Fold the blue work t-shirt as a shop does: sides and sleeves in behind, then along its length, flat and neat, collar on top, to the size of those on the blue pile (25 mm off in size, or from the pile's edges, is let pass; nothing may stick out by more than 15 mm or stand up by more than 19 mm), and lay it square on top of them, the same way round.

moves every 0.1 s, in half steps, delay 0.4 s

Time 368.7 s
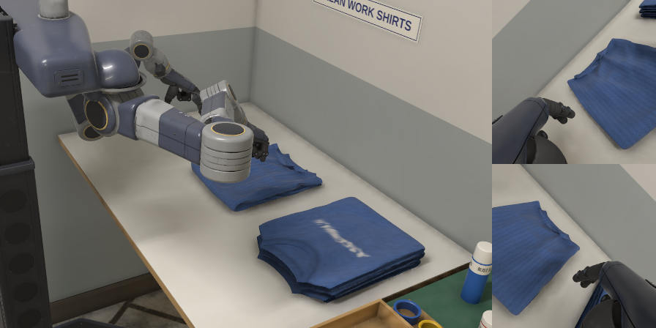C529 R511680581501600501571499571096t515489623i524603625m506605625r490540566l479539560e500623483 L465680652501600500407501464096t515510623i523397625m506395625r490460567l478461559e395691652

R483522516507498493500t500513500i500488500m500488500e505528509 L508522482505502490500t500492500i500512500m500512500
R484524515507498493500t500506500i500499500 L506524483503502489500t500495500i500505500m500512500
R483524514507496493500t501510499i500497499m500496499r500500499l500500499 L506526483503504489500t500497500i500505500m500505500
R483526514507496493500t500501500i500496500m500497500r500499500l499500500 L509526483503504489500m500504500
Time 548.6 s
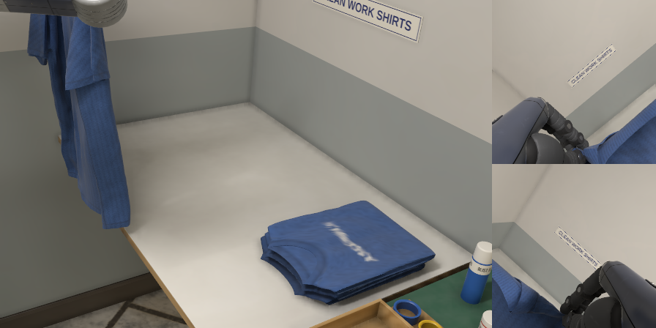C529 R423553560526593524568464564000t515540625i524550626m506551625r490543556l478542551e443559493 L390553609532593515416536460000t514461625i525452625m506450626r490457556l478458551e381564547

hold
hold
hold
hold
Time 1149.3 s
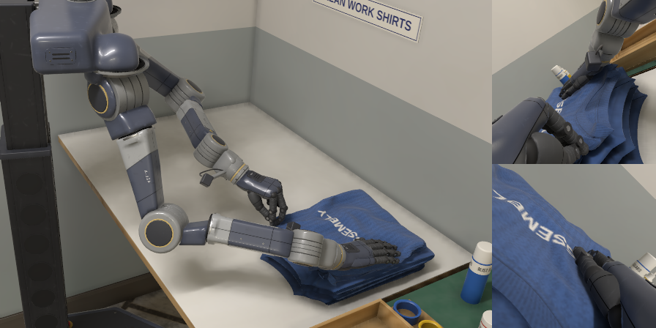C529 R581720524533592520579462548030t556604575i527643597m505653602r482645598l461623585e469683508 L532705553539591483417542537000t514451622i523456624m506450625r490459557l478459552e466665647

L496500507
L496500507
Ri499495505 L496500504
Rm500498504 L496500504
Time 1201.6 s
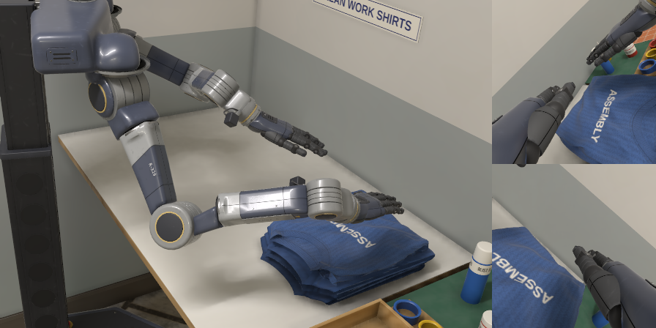C529 R577686519524594523568467565030t556604574i527644597m504653602r482645598l461623585e477673496 L534670562524597498403524506028t556396574i527357597m504350606r483355597l460377585e477650638

R515534519502510496500
R515534519502508496500
R516534520502508496500
R516534523503508497500
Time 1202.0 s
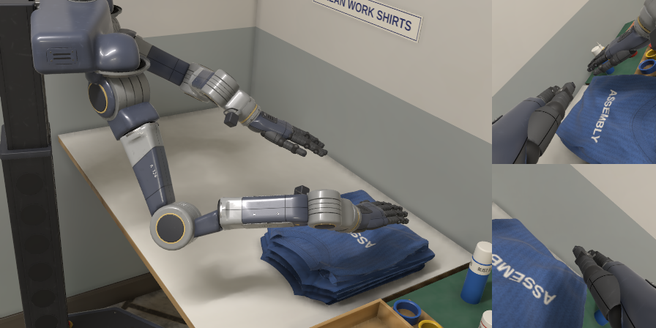C529 R582695523527593523572464559030t556604574i527644597m504653602r482645598l461623585e477675500 L534670562524597498403524506028t556396574i527357597m504350606r483355597l460377585e477650638

R515534522503508497500
R512532519502508496500
R508532514500506497500
R504530510500504497500
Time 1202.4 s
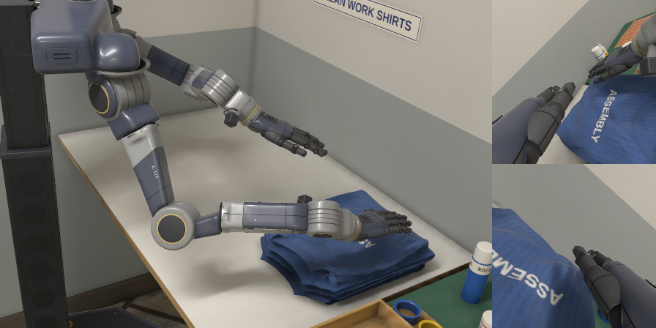C529 R586703527531592522575462554030t556604574i527644597m504653602r482645598l461623585e476678504 L534670562524597498403524506028t556396574i527357597m504350606r483355597l460377585e477650638

R501530507500504497500
R500530506
R500528503
R499526501
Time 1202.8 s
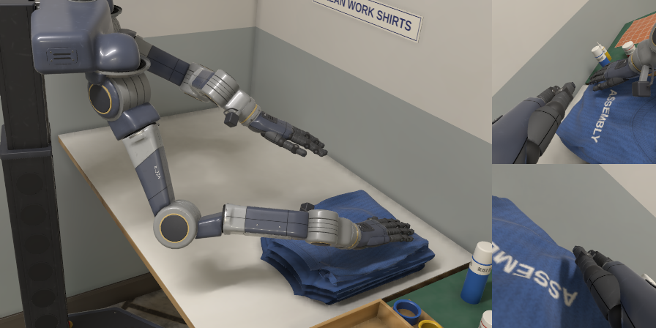C529 R589711531534592522577460549030t556604574i527644597m504653602r482645598l461623585e476679508 L534670562524597498403524506028t556396574i527357597m504350606r483355597l460377585e477650638

R497526503
R497524503
R499522501
R499516501t499500501
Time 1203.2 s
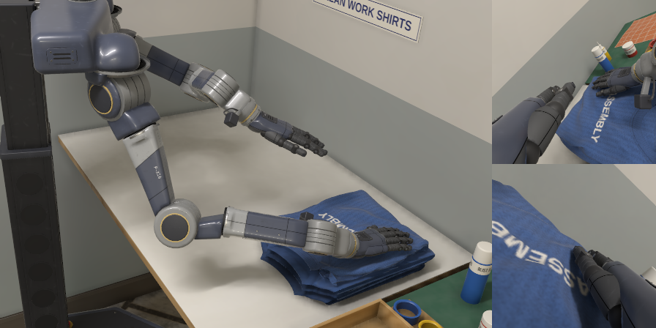C529 R590717532535591522578459547030t556604574i527644597m504653602r482645598l461623585e476680510 L534670562524597498403524506028t556396574i527357597m504350606r483355597l460377585e477650638

R497510503499500501500i500498502
R497510503i500497503m500498502r500498501
R499508501m501497503
R500508503i500496504r500498502
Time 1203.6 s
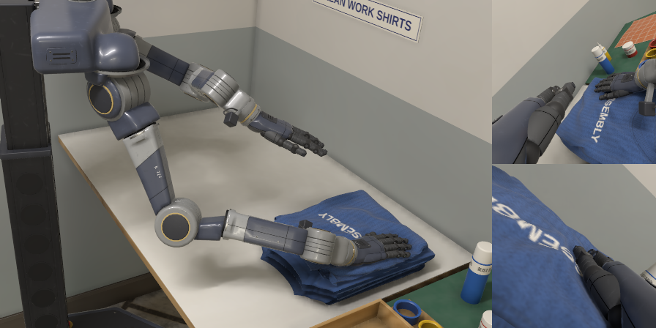C529 R590722532536591522577458547031t556604574i527645595m504655600r483646597l461623585e477681511 L533670562524597498403524506028t556396574i527357597m504350606r483355597l460377585e477650638

R500508503
R501508504i499496504m500497503r499498502
R503508503t500499501i499497504r499498502
R503510503i499497504
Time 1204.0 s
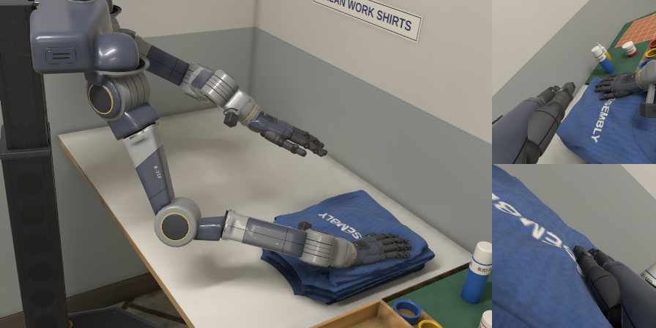C529 R590722532537590522577457547030t556604574i527645595m504655600r483645596l460623585e476681511 L534670562524597498403524506028t556396574i527357597m504350606r483355597l460377585e477650638

R501510504i499497505m500498503
R501508504t499500501
hold
R501510504i500496504
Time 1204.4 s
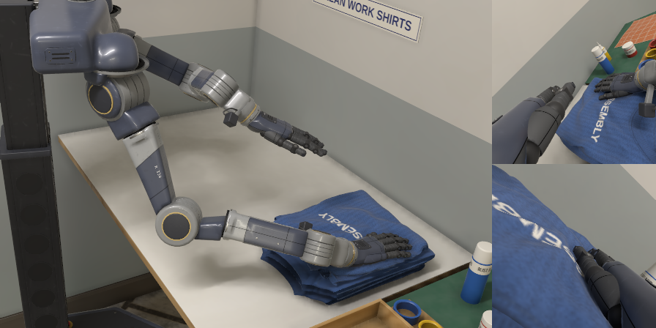C529 R591722533538590523577456547030t556604574i527644596m504653601r482645597l460623585e477681512 L533670562524597498403524506028t556396574i527357597m504350606r483355597l460377585e477650638

R500510503
hold
Rr500499501
hold
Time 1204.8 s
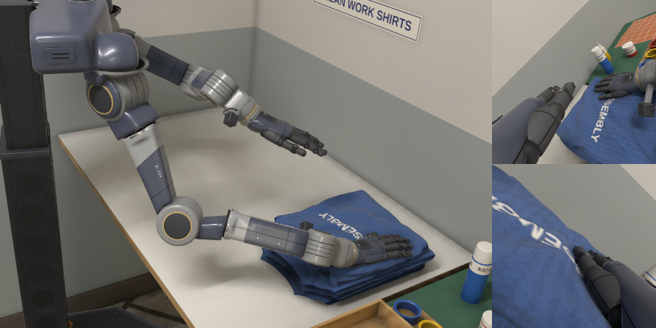C529 R592722533538590523577456547030t556604574i527644597m504653602r482644597l460623585e478680512 L533670562524597498403524506028t556396574i527357597m504350606r483355597l460377585e477650638

Rt498500501r501500501
hold
hold
hold
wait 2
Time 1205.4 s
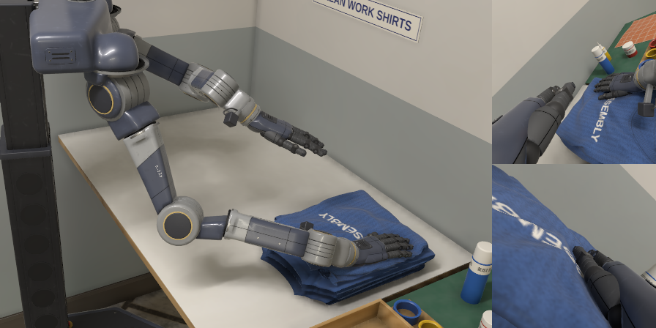C529 R592722533538590523577456547030t556604574i527644597m504653602r482645597l460623585e478680512 L533670562524597498403524506028t556396574i527357597m504350606r483355597l460377585e477650638

R497500503
R497490503r500499501e505494487
R497482503
R497474503i500498502m500499501
R497468503t500500499
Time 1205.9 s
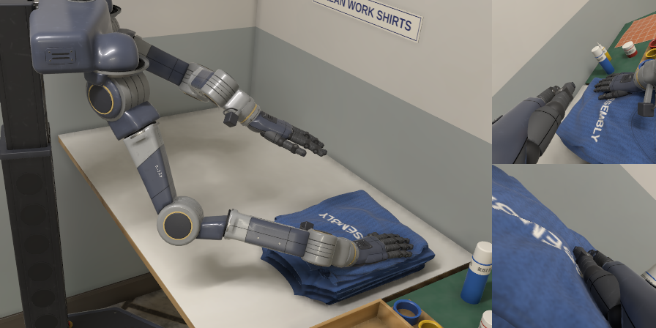C529 R592722533538590523577456547030t555604575i527643597m505653602r483645598l461623585e478680512 L533670562524597498403524506028t556396574i527357597m504350606r483355597l460377585e477650638

R497464500t501500499i500501499m500501498r500501499
R496462498i500502497m500502498
R494462497499498501500i500503497
R490460495498496504500
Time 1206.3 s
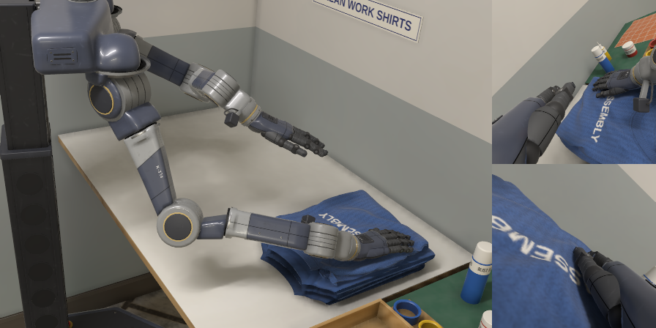C529 R592718533536591522578458547027t554604575i526641600m504652604r483644598l461623585e477680510 L534670562524597498403524506028t556396574i527357597m504350606r483355597l460377585e477650638

R489458491498496504500
R486458491498498504500
R485460490497496503500
R483460488497494503500
